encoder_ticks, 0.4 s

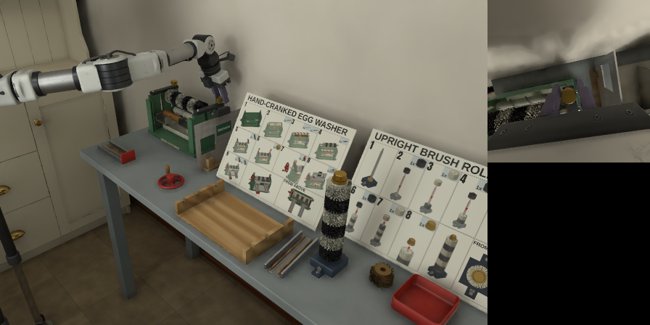R joints 19 96 -93 58 -87 71 13, 961 150 971, 30 15 -94, 44 -90 0, 32. Torso joints 657. Base. Camera 571 -1267 1529, 28 83 -49, 95 -32 0
2261,3143,985,2704,1053,2858,2199,32,657,0,0,2048

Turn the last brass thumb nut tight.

2254,3143,983,2696,1049,2856,2201,32,656,0,0,2048
